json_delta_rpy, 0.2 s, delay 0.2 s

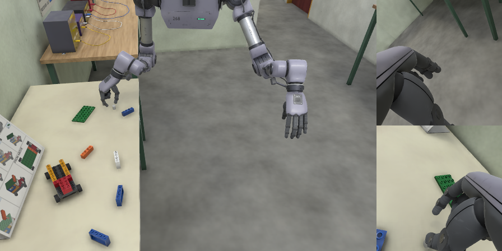R 363 -370 54, 0 1 -100, 51 -86 0, 16, tips 15 24 124, 22 69 126, 5 43 74, -11 40 66, -27 37 60. L 591 426 134, 0 0 -100, -100 0 0, 96, tips 15 12 123, 26 -105 124, 5 -106 125, -16 -106 122, -40 -102 103. Base. Camera 1508 105 846, -78 -6 -62, -8 100 0

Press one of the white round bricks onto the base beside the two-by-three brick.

{"base": {"forward": 0.4, "left": -0.2, "turn_left": 0.0}}
